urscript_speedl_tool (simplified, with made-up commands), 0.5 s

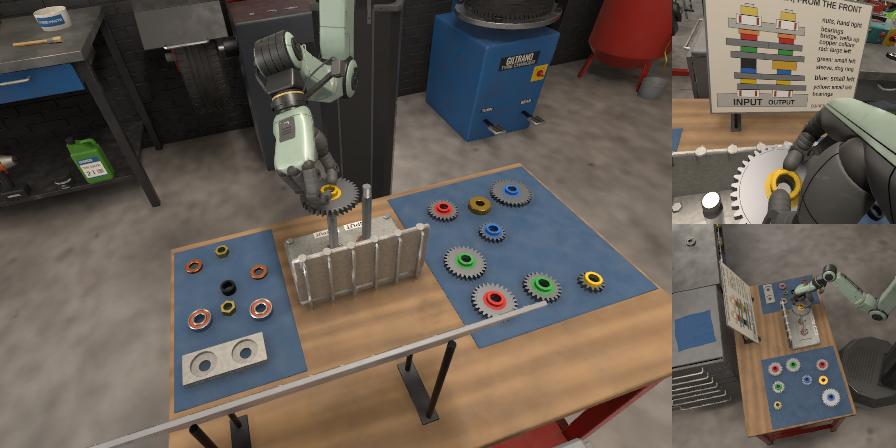R -37 465 552, 40 91 -7, -22 2 -97, 13, tips 23 33 130, 23 77 131, 8 54 76, -14 51 68. Base. Camera 666, -4 70 71, 100 6 0

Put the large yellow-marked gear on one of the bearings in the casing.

speedl(in_tool([-0.021, 0.000, 0.044, 0.00, 0.00, 0.00]), a=5)
rq_move(255)
set_thumb([0.000, 0.000, 0.000])
set_index([0.000, 0.000, 0.000])
set_middle([0.000, 0.000, 0.000])
set_ring([0.000, 0.000, 0.000])
set_base([0.000, 0.000, 0.000])
